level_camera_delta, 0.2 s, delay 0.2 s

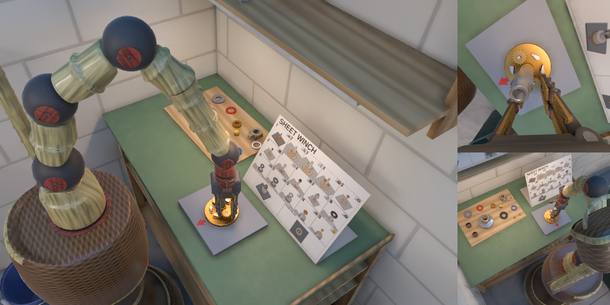R -9 1033 719, 1 100 0, 100 -1 9, 31. Base. Camera 1104, 0 72 69, 100 0 0

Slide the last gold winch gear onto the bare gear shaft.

R500509500500500500491 B500500500
